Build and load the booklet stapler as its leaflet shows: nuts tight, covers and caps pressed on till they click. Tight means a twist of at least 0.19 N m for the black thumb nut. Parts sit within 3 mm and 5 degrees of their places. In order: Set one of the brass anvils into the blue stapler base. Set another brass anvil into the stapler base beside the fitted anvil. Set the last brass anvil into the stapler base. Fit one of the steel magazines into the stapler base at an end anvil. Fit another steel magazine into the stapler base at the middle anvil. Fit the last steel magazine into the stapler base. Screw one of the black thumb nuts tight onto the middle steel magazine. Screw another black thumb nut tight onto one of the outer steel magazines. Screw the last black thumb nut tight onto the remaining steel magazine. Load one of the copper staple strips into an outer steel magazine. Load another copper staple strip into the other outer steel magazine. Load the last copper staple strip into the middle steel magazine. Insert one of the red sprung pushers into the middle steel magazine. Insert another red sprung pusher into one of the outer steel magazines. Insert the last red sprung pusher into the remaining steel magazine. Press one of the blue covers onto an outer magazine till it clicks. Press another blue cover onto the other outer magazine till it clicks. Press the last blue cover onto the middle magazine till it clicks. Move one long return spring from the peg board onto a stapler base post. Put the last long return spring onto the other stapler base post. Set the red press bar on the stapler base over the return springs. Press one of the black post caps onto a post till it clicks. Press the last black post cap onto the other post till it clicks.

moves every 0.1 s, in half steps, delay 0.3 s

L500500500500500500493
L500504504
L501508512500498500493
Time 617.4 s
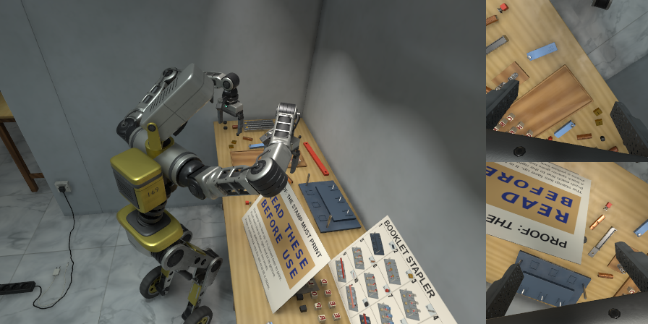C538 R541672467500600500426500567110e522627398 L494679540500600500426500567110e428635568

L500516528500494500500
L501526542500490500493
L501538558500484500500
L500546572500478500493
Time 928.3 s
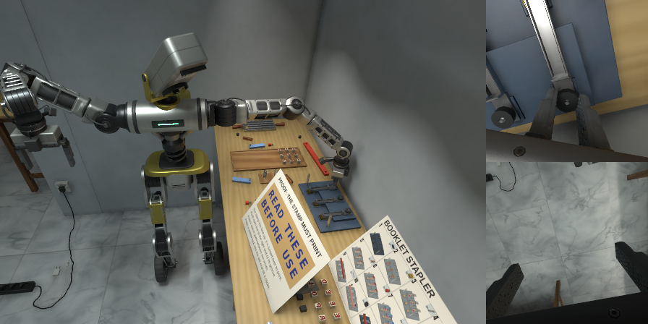C538 R361648429500600500599500515110e320603487 L619740512500600500541500591023e561650537

L500502500500498500510
L500502500500498500508
hold
L500500500500500500500
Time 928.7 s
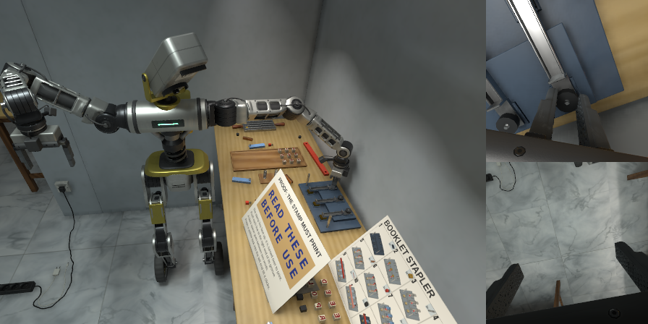C538 R361648429500600500599500515110e320603487 L619740512500600500547500588023e561650537

L500498500500496500500
L500492500500470500500
L500486500500438500500
L499486501500416500500
L500490500500406500500
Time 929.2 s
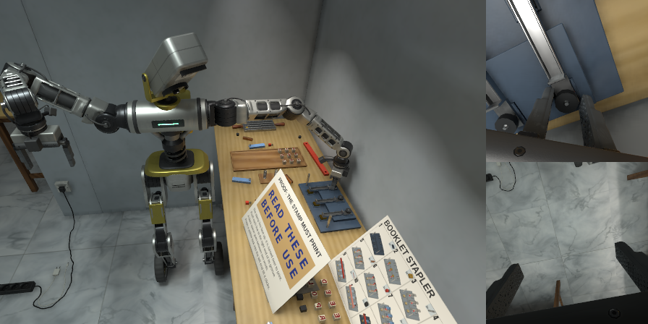C538 R361648429500600500599500515110e320603487 L619740512500600500546500589031e561650537

L500498500500402500500
L500506500500402500500
L500512500500410500500e502504491
L500516500500426500493e504508490
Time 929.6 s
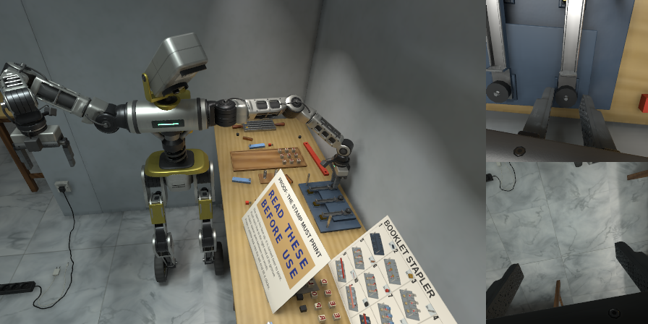C538 R361648429500600500599500515110e320603487 L619737512500600500489500599031e560649539

L501510499500458500500
L500504500500486500493
hold
L500504500500506500493
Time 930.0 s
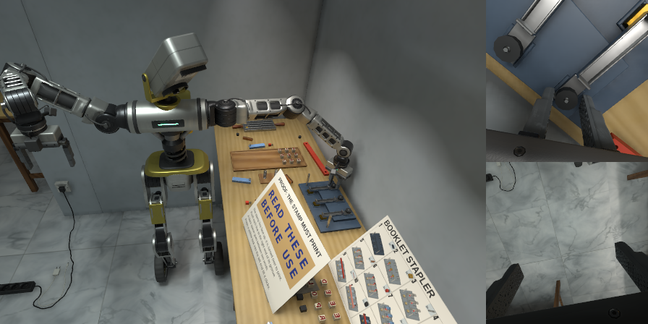C538 R361648429500600500599500515110e320603487 L619739512500600500430500571026e561649537

L500504500500532500504
L500504500500562500500
L500504500500584500500
L500504500500598500500
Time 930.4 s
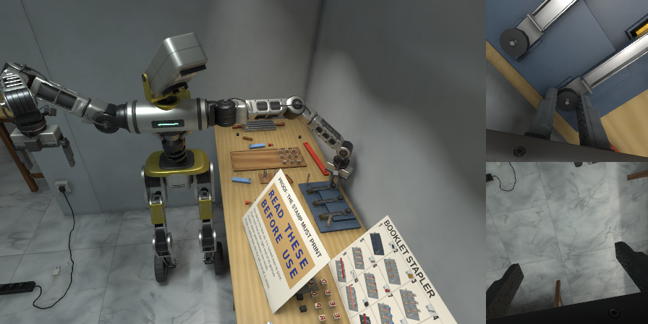C538 R361648429500600500599500515110e320603487 L619740512500600500426500568025e561649536

L499504501500602500500
L499504501500600500500
L499504501500592500500
L499504501500576500510
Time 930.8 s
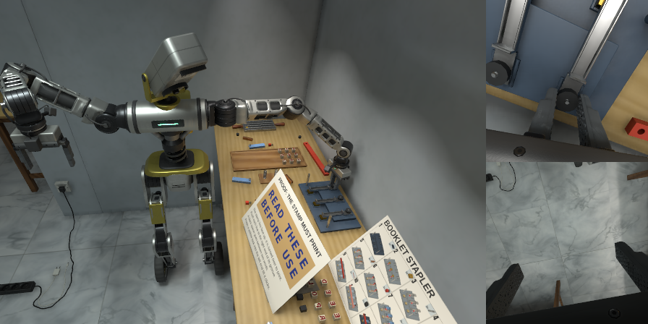C538 R361648429500600500599500515110e320603487 L619740512500600500475500597025e561649537

L499504501501546501506
L500500500500512500500
L500490500500472500500
L500484500500440500500e495498512
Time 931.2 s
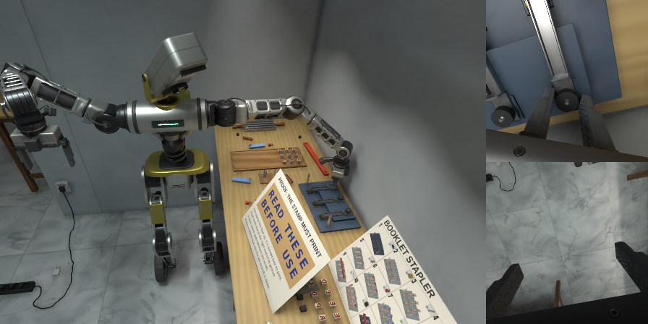C538 R361648429500600500599500515110e320603487 L619740512501600500540500591035e561650537

L500486500500418500500e496498510
L500490500500406500500e497496506
L500498500500400500500e501498499
L500508500500400500500
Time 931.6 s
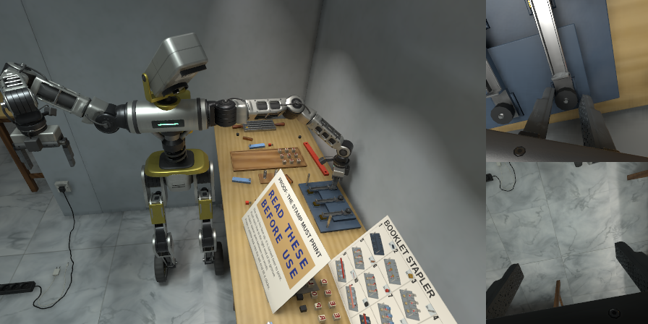C538 R361648429500600500599500515110e320603487 L619738512500600500525500597031e561650538

L501514499500410500500
L500516500500428500493
L500510500500458500500
L500502500500486500493
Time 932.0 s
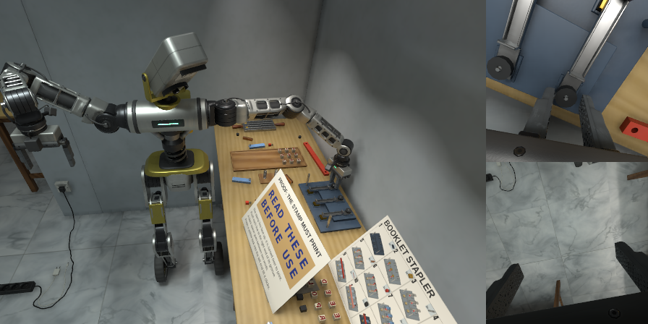C538 R361648429500600500599500515110e320603487 L619738512500600500453500588031e561649538

hold
L500502500500506500493
L500502500500532500504
L500502500500560500500
